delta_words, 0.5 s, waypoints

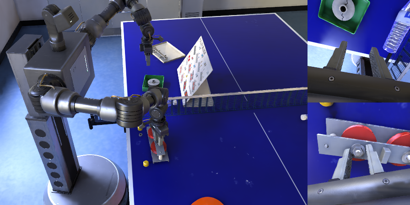R 11 1082 1033, 0 100 0, -50 0 86, 29. L -47 927 1545, 0 100 0, 13 0 -99, 44. Camera 1160, -1 63 78, 100 1 0

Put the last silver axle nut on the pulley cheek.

R up 16 ccw 1 L right 0 tipaway 0
